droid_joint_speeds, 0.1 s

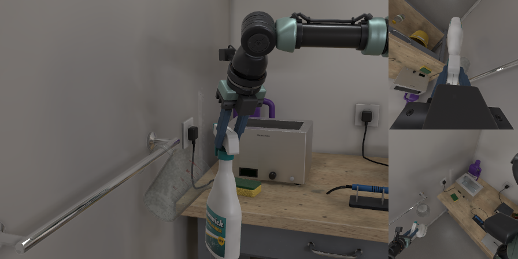R joints -68 92 89 66 -117 -79 -112, 559 204 297, 24 -42 -88, 90 44 3, 24. Torso joints 766. Camera 509 1127 549, 12 -96 -24, -99 -12 -2

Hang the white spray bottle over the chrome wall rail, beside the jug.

[0.14, 0.03, 0.11, -0.27, 0.07, 0.30, -0.55, 1.00, 0.007]
